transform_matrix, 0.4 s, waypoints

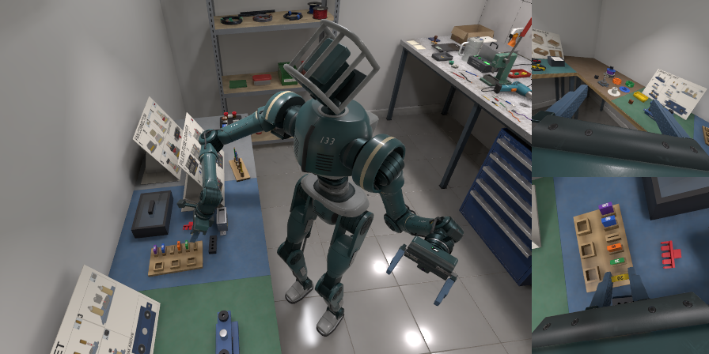R 530 -210 80, 39 -23 -89, -53 -85 -1, 28. L 272 482 310, 99 11 -7, 11 -99 5, 110. Base. Camera 799 581 1029, -48 -59 -65, -76 65 -4
right matrix: 0.752 -0.529 0.393 0.530 -0.474 -0.848 -0.235 -0.210 0.457 -0.010 -0.889 0.080; gripper: 0.028
left matrix: 0.064 0.112 0.992 0.272 0.057 -0.992 0.109 0.482 0.996 0.050 -0.070 0.310; gripper: 0.110
base: 0.000 0.000 0.000

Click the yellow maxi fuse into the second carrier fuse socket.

right matrix: 0.622 -0.706 0.339 0.452 -0.738 -0.673 -0.050 -0.272 0.264 -0.219 -0.939 0.210; gripper: 0.019
